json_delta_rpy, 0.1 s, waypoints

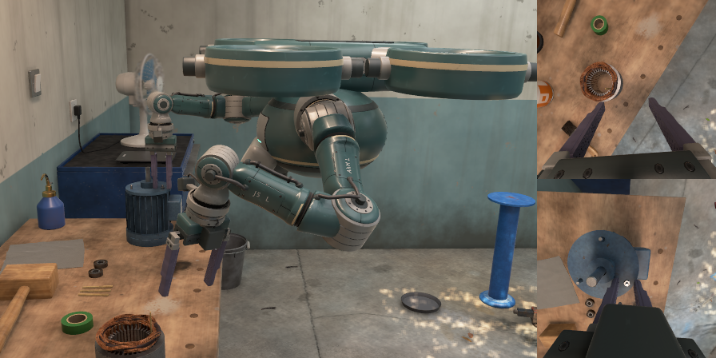R 398 -294 173, 0 0 -100, -100 6 0, 26. L 277 348 178, 24 -19 -95, -80 -59 -8, 80. Camera 201 1247 612, -6 -96 -26, -100 6 2

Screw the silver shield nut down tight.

{"right": {"position": {"x": -5.8, "y": 1.2, "z": 23.0}, "rotation": {"roll": -0.3, "pitch": 0.1, "yaw": 0.1}}, "left": {"position": {"x": 0.0, "y": -0.4, "z": 0.8}}}
